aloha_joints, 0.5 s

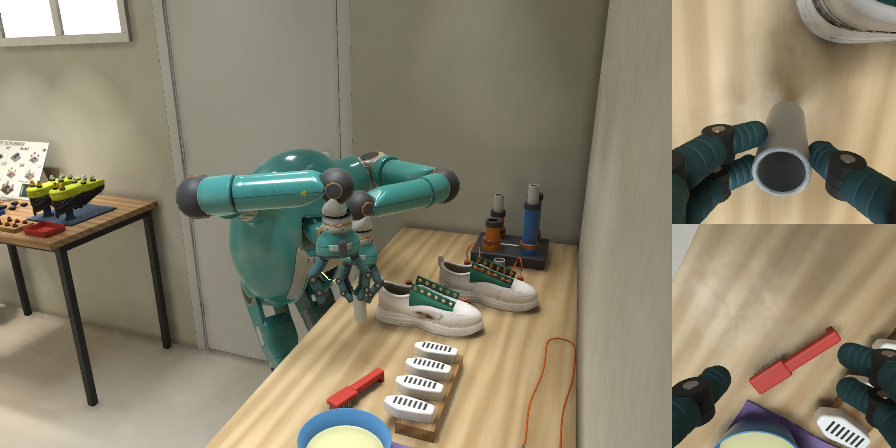R joints 121 72 -81 91 107 -94 -21, 541 -237 205, 0 1 -100, 39 92 1, 64, tips 0 -41 146, 12 40 147, -12 40 147. L joints 116 25 -73 92 -86 91 122, 421 -93 108, -1 0 -100, 86 51 -1, 25, tips 0 22 145, 12 -18 146, -12 -21 146. Torso joints 406. Base. Camera 1370 -827 710, -77 54 -32, 58 81 -3
[2.023, 0.439, -1.271, 1.599, -1.500, 1.595, 2.126, 0.19, 0.000, 0.022, 0.145, 0.012, -0.018, 0.146, -0.012, -0.021, 0.146, 2.110, 1.248, -1.408, 1.584, 1.865, -1.644, -0.364, 0.51, 0.000, -0.041, 0.146, 0.012, 0.040, 0.147, -0.012, 0.040, 0.147, 0.406, 0.000, 0.000, 0.000]

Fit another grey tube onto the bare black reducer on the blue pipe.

[2.144, 0.614, -1.128, 1.695, -1.313, 1.752, 2.119, 0.07, 0.000, 0.014, 0.143, 0.012, -0.010, 0.144, -0.012, -0.014, 0.145, 2.111, 1.248, -1.408, 1.584, 1.864, -1.644, -0.364, 0.51, 0.000, -0.041, 0.146, 0.012, 0.040, 0.147, -0.012, 0.040, 0.147, 0.406, 0.000, 0.000, 0.000]
